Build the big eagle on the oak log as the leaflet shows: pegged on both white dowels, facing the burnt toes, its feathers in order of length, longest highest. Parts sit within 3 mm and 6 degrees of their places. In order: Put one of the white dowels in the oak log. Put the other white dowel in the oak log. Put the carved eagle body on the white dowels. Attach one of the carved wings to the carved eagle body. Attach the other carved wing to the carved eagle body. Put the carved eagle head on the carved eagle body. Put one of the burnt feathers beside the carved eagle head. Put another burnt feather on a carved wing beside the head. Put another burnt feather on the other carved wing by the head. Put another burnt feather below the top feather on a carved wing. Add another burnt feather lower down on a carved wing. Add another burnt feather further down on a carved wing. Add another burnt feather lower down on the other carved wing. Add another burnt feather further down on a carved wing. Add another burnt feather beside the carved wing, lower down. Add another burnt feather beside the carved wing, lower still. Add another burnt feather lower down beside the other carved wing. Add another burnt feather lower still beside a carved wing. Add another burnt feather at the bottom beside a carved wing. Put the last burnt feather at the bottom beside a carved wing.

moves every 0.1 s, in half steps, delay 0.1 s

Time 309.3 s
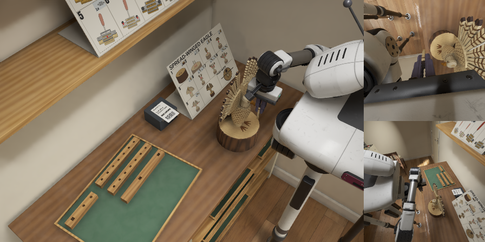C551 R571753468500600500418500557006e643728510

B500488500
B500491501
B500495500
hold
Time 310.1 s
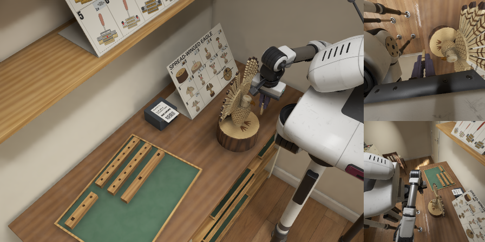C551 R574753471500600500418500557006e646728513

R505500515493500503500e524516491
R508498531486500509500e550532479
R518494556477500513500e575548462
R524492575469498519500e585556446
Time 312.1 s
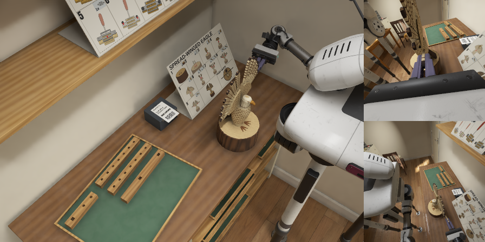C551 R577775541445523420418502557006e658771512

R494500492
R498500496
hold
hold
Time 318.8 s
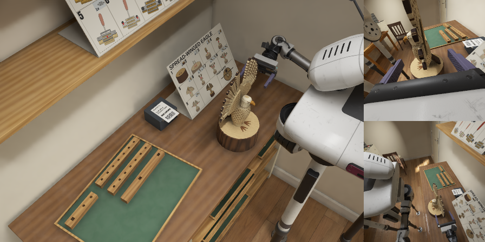C551 R575777529442523422420500560110e665775504

R510524513509500491500
R516538519515500486500
R524554522524500480500
R535572528532500474500
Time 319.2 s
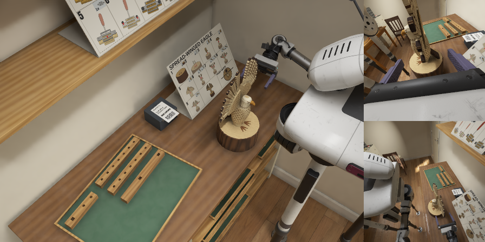C551 R577783532444533424420501560110e665772505

R549586532539500470500
R564592536544500466500
R570588535545500463500
R568570532538500469500
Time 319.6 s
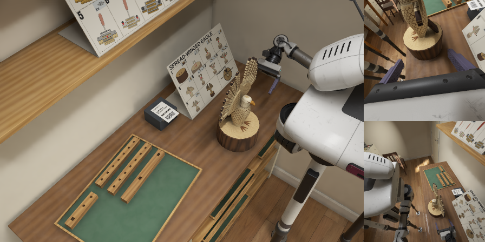C551 R590803539457568441420502560110e669767501

R559552525531500476500
R547536520525500482500
R537524513517500485500
R524516509511500490500
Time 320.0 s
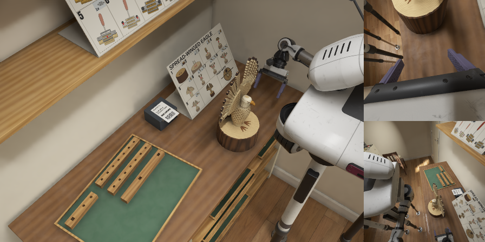C551 R601812544468583454421503561110e672764497

R513510505506500495500
R508504503
R503500501
hold
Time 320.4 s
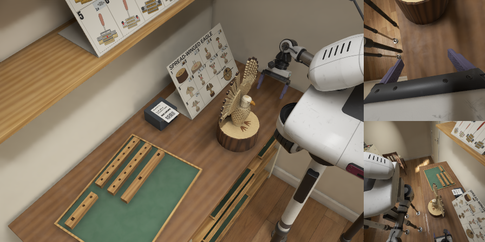C551 R603813544470585457421503561110e673763496

hold
hold
hold
hold
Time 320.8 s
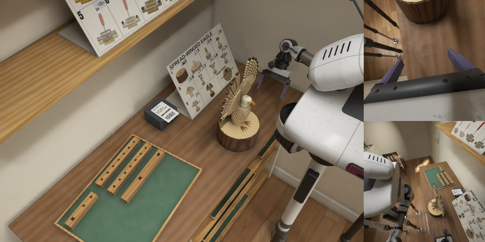C551 R603813544470585457421503561110e673763496

hold
hold
hold
hold
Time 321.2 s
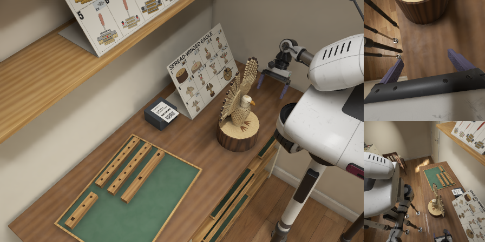C551 R603813544470585456421503561110e673763496

done
